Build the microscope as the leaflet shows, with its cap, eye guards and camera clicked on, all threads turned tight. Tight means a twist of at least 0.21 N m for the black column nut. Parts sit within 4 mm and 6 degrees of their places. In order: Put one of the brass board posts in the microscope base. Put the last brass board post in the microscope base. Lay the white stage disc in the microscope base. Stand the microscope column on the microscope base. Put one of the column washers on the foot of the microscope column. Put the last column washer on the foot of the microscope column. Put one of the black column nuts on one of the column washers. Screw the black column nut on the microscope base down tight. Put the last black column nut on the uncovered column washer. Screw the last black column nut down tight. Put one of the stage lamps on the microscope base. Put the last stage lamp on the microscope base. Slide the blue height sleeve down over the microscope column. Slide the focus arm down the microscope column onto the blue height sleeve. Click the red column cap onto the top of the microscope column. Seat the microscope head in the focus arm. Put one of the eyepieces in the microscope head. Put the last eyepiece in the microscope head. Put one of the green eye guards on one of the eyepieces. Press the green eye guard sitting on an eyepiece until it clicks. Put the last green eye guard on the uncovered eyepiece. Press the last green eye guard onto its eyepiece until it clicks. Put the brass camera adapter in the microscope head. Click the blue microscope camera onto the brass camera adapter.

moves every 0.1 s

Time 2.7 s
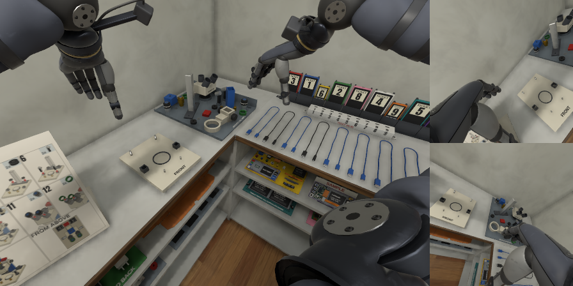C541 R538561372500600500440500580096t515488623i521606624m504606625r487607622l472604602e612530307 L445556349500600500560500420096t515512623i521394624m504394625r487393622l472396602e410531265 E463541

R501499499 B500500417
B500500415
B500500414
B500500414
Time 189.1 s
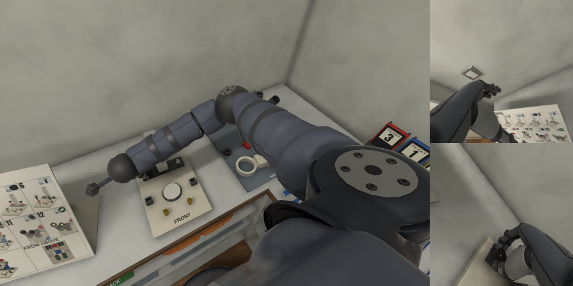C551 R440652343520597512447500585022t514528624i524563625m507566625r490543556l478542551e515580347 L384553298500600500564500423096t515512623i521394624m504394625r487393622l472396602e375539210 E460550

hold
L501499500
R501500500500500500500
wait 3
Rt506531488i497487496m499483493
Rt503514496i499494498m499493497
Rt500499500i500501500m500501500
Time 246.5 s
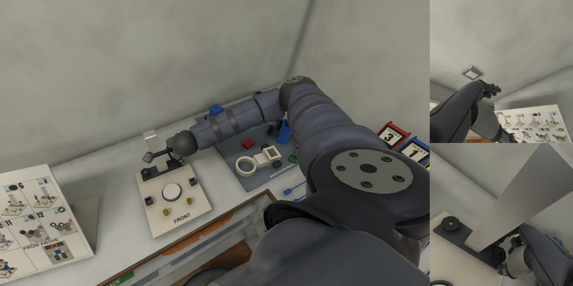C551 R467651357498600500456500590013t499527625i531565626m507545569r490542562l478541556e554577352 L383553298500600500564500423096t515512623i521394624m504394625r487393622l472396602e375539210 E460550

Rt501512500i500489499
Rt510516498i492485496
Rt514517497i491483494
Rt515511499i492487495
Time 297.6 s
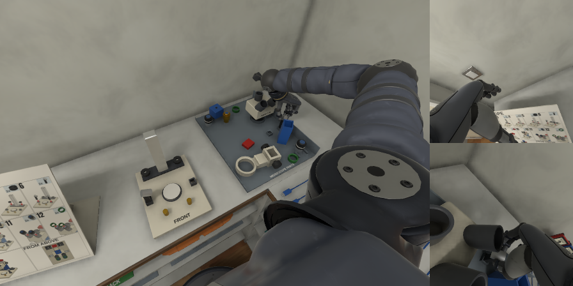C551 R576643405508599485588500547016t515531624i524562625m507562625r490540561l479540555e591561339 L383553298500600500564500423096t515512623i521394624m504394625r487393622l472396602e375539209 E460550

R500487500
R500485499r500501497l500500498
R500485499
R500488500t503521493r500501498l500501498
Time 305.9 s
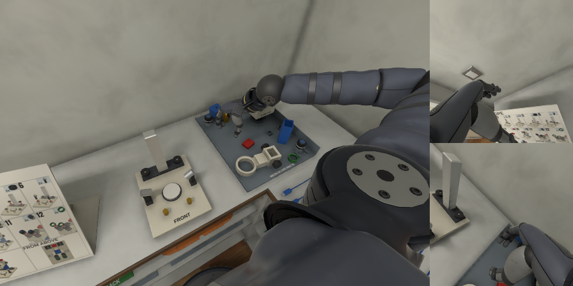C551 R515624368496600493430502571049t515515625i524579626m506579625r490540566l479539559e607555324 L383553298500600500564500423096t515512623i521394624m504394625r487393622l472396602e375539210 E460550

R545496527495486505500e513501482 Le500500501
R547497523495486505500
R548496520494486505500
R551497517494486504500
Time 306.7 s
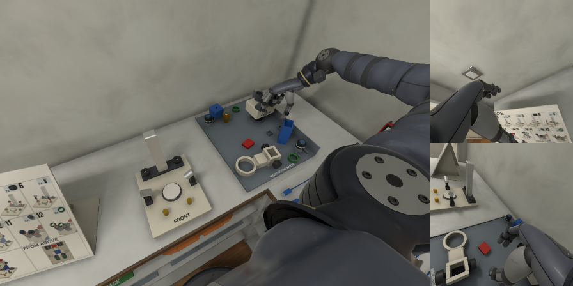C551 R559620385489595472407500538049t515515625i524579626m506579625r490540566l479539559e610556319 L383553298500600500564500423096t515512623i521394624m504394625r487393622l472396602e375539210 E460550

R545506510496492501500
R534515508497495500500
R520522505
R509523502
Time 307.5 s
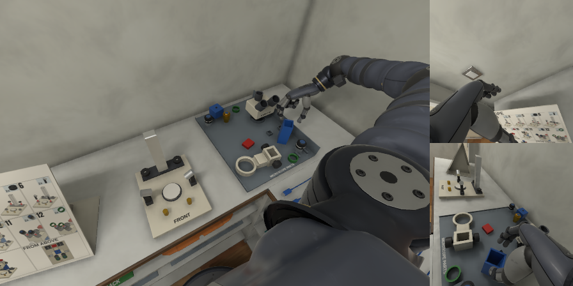C551 R575629388490594467405500530049t515515625i524579626m506579625r490540566l479539559e605556327 L383553298500600500564500423096t515512623i521394624m504394625r487393622l472396602e375539210 E460550

R500508500500499500500
R500516500
R500520499
R500519500
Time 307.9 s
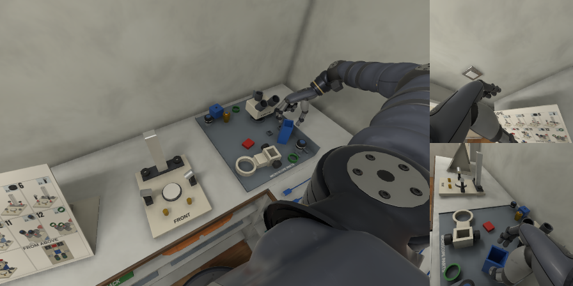C551 R575635388490594467404500530049t515515625i524579626m506579625r490540566l479539559e603557329 L383553298500600500564500423096t515512623i521394624m504394625r487393622l472396602e375539210 E460550

R500515500
R500511500
R500506499
hold
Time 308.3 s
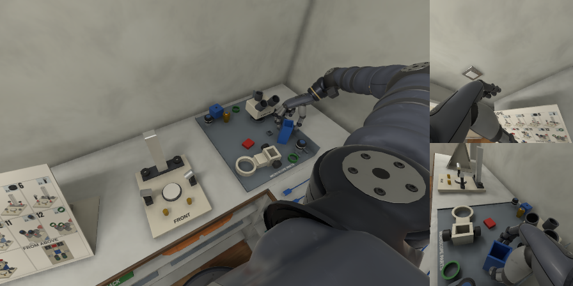C551 R575640388490594467404500529049t515515625i524579626m506579625r490540566l479539559e600558332 L383553298500600500564500423096t515512623i521394624m504394625r487393622l472396602e375539210 E460550

hold
Rt500504500i500496500m500496500
R500500500t500512500i500488500m500488500
Rt500512500i500488500
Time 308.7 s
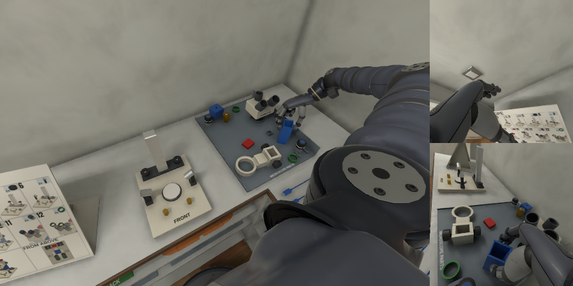C551 R575640388490594467404500530035t515522625i524571626m506572625r490540566l479539559e600558332 L383553298500600500564500423096t515512623i521394624m504394625r487393622l472396602e375539210 E460550

Rt500511500i500487500m500488500
Rt500504499i500498499m500499499
Rt501513497i499495498m500497498r500501498l500501498
Rt502522494i498492497m500494497r500500497l501500497
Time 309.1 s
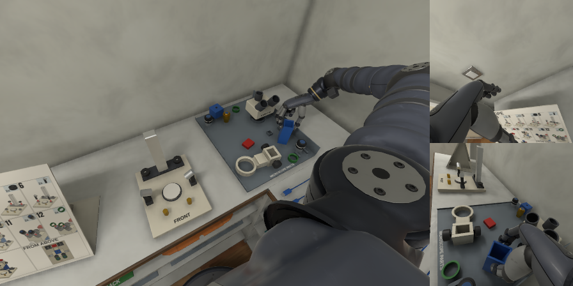C551 R575640388490594467404500530033t515523625i524570626m506571625r490541565l479539558e600558332 L383553298500600500564500423096t515512623i521394624m504394625r487393622l472396602e375539210 E460550

Rt502522493i498490497m500491496r500500497l501500497
Rt502523493i499487496m500488496r500500497l501501498
Ri499486497r500500497l501500498
R500499500i499487497r500500497l500500498
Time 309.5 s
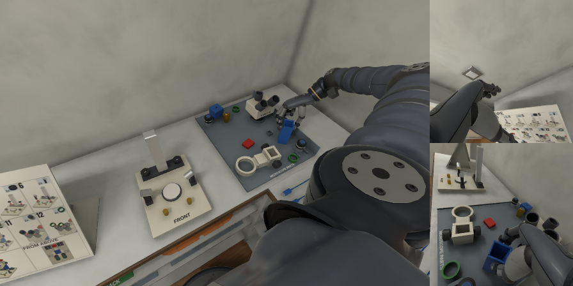C551 R575640388490594467404500530032t515523624i524570626m507570625r490540561l479540555e600558331 L383553298500600500564500423096t515512623i521394624m504394625r487393622l472396602e375539210 E460550

R500494500r500500497l500500498
R500489500
R499486500r500501497l500501498
R499485499
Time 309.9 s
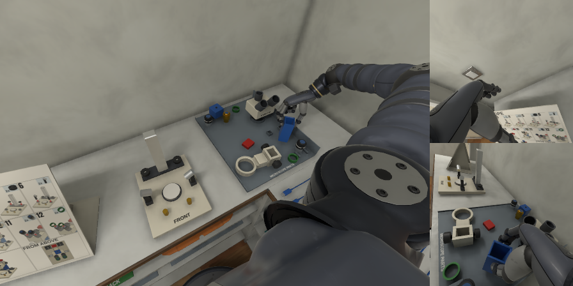C551 R575636388490594467404500530032t515523624i524570626m507570625r490541558l479540552e602557330 L383553298500600500564500423096t515512623i521394624m504394625r487393622l472396602e375539210 E460550

R500486499
R500489500500500501500r500501499l500501499
R500494500
hold
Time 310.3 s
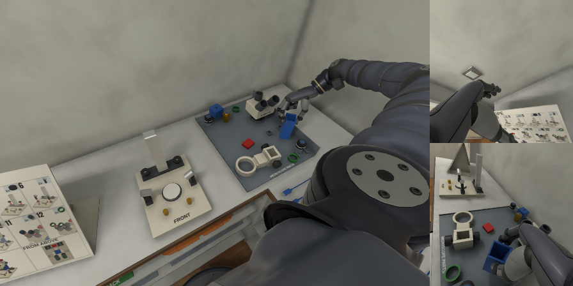C551 R575632388490594468404500530032t515523624i524570626m507570625r490542557l478541551e604557328 L383553298500600500564500423096t515512623i521394624m504394625r487393622l472396602e375539210 E460550

R500499500r499501499
hold
R498499499
R488494496
R477487493500501500500
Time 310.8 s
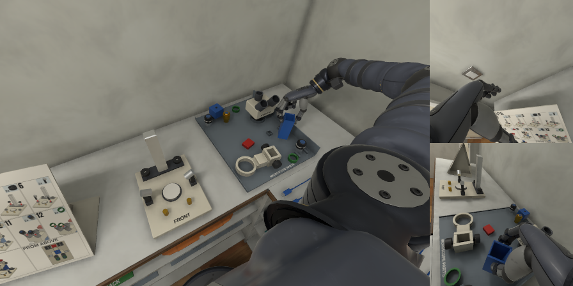C551 R571630387490594467405500530032t515523624i524570626m507570625r490542556l478542551e604556327 L383553298500600500564500423096t515512623i521394624m504394625r487393622l472396602e374539209 E460550

R464481489500504500500
R457477485500507500500e515500480
R453475484500509500500e513501481
R454475485500509500500e509502485
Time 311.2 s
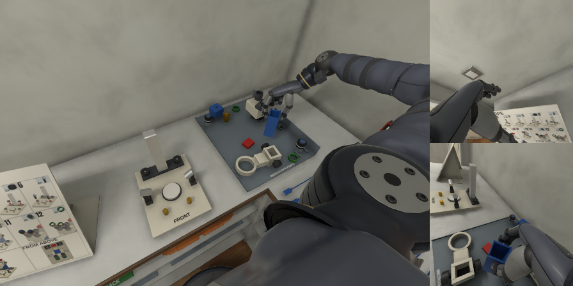C551 R553620382487594469408500539032t515523624i524570626m507570625r490542556l478542551e610556320 L383552298500600500564500423096t515512623i521394624m504394625r487393622l472396602e375539210 E460550

R454475485500510501500
R453476485500511501500
R453476484499511501500
R453475484499512500500
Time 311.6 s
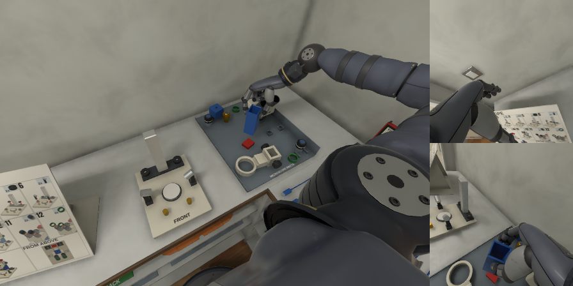C551 R533611375482594471415500553032t515523624i524570626m507570625r490542556l478542551e612555317 L383553298500600500564500423096t515512623i521394624m504394625r487393622l472396602e375539210 E460550

R454475485499512500500
R454475485500512501500
R453475485500513501500t503523494r500501500
R453475484499513500500
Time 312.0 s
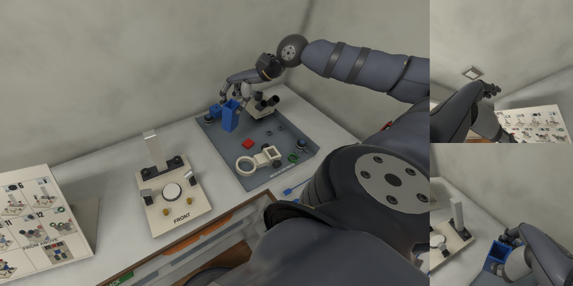C551 R513600369477594475426500568032t516523624i524569626m507570625r490543556l478542551e610554320 L383553298500600500564500423096t515512623i521394624m504394625r487393622l472396602e375539210 E460550

R453476484499512500500
R454476485499512501500
R453475485500512501500
R453475484500512500500
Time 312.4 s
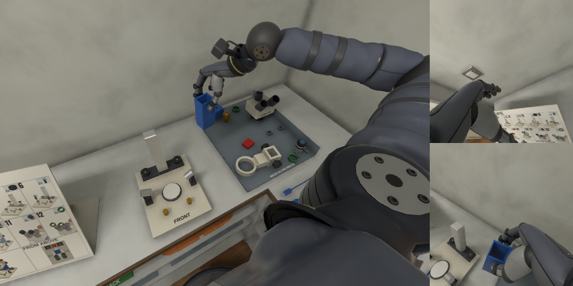C551 R493590363473594479439500579032t516523624i524569626m507570625r490543556l478542551e601554331 L383553298500600500564500423096t515512623i521394624m504394625r487393622l472396602e375539210 E460550

R453475484500511500500e461493533
R453476485499510500500e457488532
R453478485499510500500
R453481484500509500500
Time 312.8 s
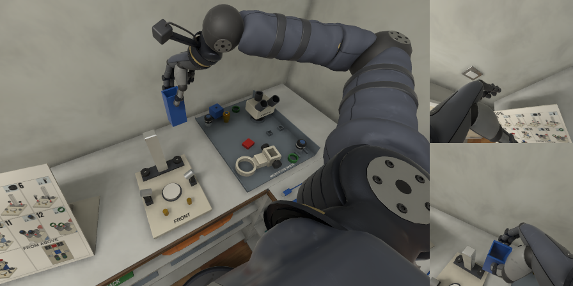C551 R473580357470594483451500587032t516523624i524569626m507570625r490543556l478542551e583550345 L383553298500600500564500423096t515512623i521394624m504394625r487393622l472396602e375539210 E460550

R452493484500507500500
R454505485500505500500
R464514488
R477516492e475501506
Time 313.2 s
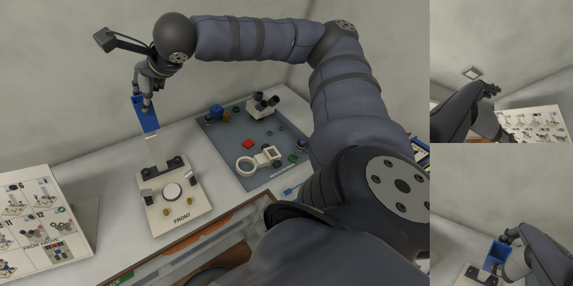C551 R456583351470594485456500590032t516523624i524569626m507570625r490543556l478542551e562548353 L384553298500600500564500423096t515512623i521394624m504394625r487393622l472396602e375539210 E460550

R490511496
R498503499500500501500
hold
hold
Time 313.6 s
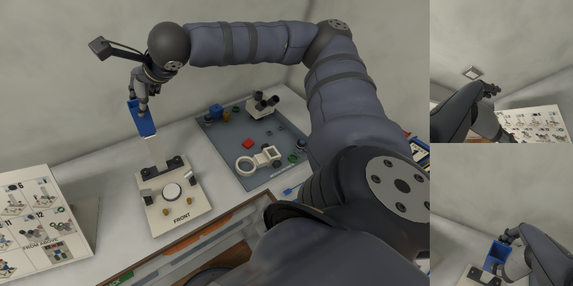C551 R454584351469594485457500590032t516523624i524569626m507570625r490543556l478542551e559548354 L383553298500600500564500423096t515512623i521394624m504394625r487393622l472396602e374539210 E460550

hold
R500501500
R501503500
R501505500
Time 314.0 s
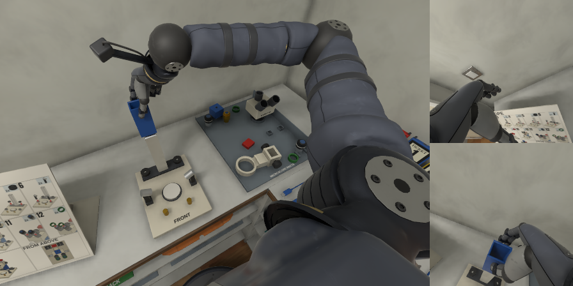C551 R454585351469594485457500590032t516523624i524569626m507570625r490543556l478542551e559548354 L384553298500600500564500423096t515512623i521394624m504394625r487393622l472396602e375539210 E460550

R501505500500499499500
R500505500
R500505500
R500505500
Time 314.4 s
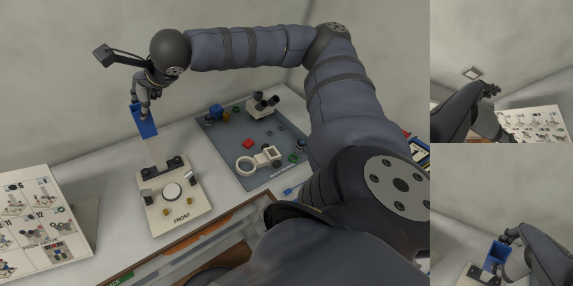C551 R455588351470594484456501590032t516523624i524569626m507570625r490543556l478542551e559549354 L384553298500600500564500423096t515512623i521394624m504394625r487393622l472396602e375539210 E460550

R501504500
R501504500
R500504500
R500505500
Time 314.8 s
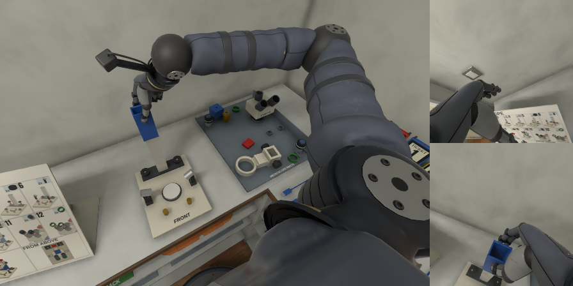C551 R455590351470594484456501590032t516523624i524569626m507570625r490543556l478542551e559550354 L383553298500600500564500423096t515512623i521394624m504394625r487393622l472396602e375539210 E460550

R500505499
R500505500
R500504500
hold
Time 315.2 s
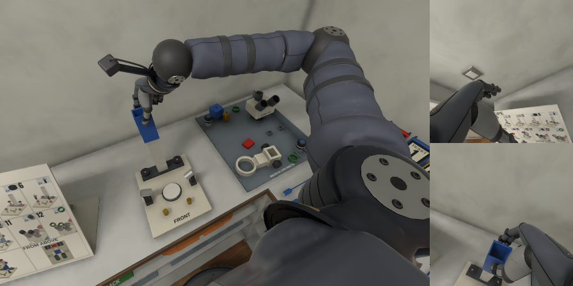C551 R455592351470594484456501590032t516523624i524569626m507570625r490543556l478542551e559551354 L383553298500600500564500423096t515512623i521394624m504394625r487393622l472396602e375539210 E460550

R500501499
hold
hold
R500505500t502521494i498488497m499490497
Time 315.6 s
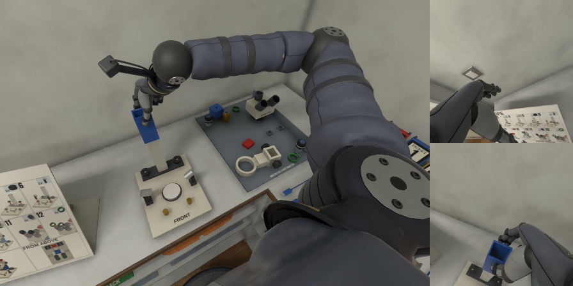C551 R454592351470594485456501590032t516523624i524569626m507570625r490543556l478542551e559551354 L383553298500600500564500423096t515512623i521394624m504394625r487393622l472396602e375539210 E460550

R500511500t501519495i498489497m499491497
R500515500t501517496i499490498m499492498
R501516500t501516496i499491498m500493498
R501515500t501515497
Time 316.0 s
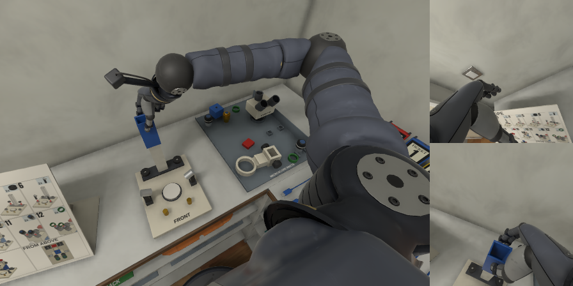C551 R455598351470594484456501590032t516523624i524570626m506570625r490543556l478542551e560554354 L383553298500600500564500423096t515512623i521394624m504394625r487393622l472396602e375539210 E460550

R500514500500500501500m500493498
R500517500498500505500t501514497e507508498
R502521501496500510500i499492498m500494498e516512495
R503525501494500513500t501514497e521517493
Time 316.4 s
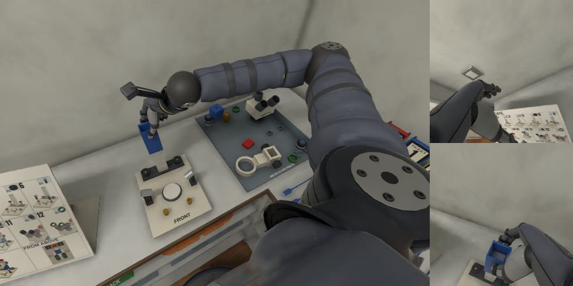C551 R455607351461590481456500590032t516522625i524569626m506569625r490543556l478542551e563559353 L383553298500600500564500423096t515512623i521394624m504394625r487393622l472396602e375539210 E460550

R503527501494501514500e522517493
R502528501493501513500e518517493
R502527501493500513500
R502526501494500514500m499495499
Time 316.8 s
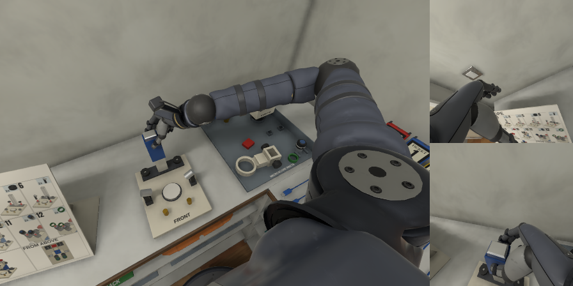C551 R455616351447580474456500590032t516522625i524569626m506569625r490543556l478542551e571565350 L383553298500600500564500423096t515512623i521394624m504394625r487393622l472396602e375539210 E460550

R503527501494500513500t501514497
R502527500496500509500
R501527500498500504500
R500524500
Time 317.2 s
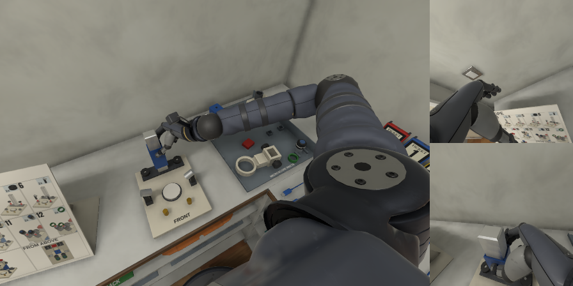C551 R455629351437571469456500590032t516522625i524569626m506569625r490543556l478542551e574573347 L383553298500600500564500423096t515512623i521394624m504394625r487393622l472396602e375539210 E460550

R500520500
R501516500
R501512499
R500506500
